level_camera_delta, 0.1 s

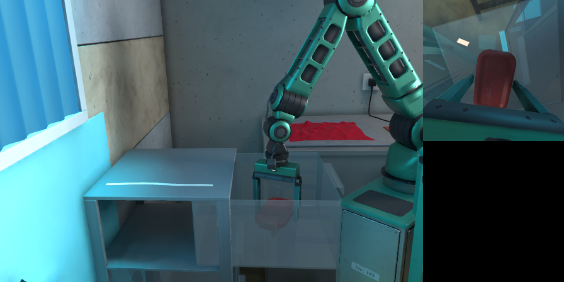R 179 568 1027, 0 100 0, -88 0 48, 114. Camera 626, -1 30 95, 100 5 0

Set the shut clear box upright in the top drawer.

R500470500500500500500
